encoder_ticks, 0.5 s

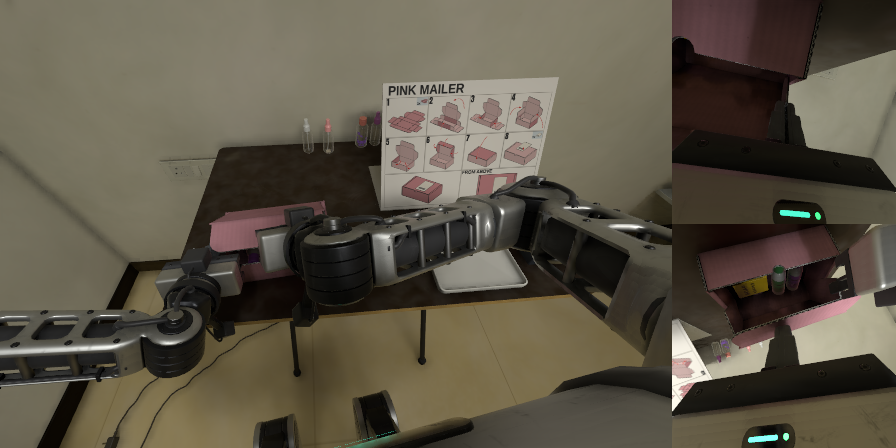R joints 58 23 -85 132 11 -94 90, 393 9 174, 75 25 -62, -18 97 18, 0. L joints 64 45 -113 128 -22 -85 107, 439 142 111, 94 -4 -35, 5 100 1, 2. Torso joints 377. Base. Head -12 50. Camera 115 -16 509, 63 -13 -77, -21 -98 0
2712,2314,1078,3549,2170,973,3078,0,2778,2560,758,3499,1796,1087,3269,2,377,0,0,2048,1911,2617

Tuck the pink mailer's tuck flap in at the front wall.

2704,2317,1069,3541,2156,986,3079,0,2778,2560,758,3498,1802,1089,3267,14,376,0,0,2048,1912,2616
